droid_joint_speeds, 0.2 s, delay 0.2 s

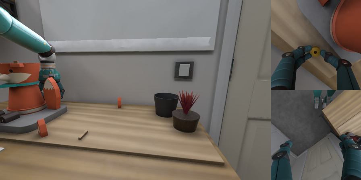R joints 127 58 -73 85 -58 111 152, 418 -134 407, 0 0 -100, 0 100 0, 126, tips 0 -75 146, 12 74 147, -12 74 147. L joints 59 94 -89 39 -52 73 125, 297 778 42, -1 0 -100, -99 14 1, 21, tips 0 20 145, 12 -19 147, -12 -18 147. Torso joints 479. Base. Head 46 13. Camera 173 67 226, 68 70 -22, 72 -70 0

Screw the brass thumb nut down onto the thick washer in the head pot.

[0.00, 0.00, 0.00, 0.00, 0.00, 0.00, 0.00, 0.00, 0.000, 0.000, 0.000, 0.000, 0.000, 0.000, 0.000, 0.000, 0.000, 0.59, 0.15, 0.15, -0.17, -0.51, 0.61, 0.03, 0.95, 0.000, 0.000, 0.000, 0.000, 0.000, 0.000, 0.000, 0.000, 0.000, 0.000, 0.000, 0.000, 0.00, 0.00, 0.00]
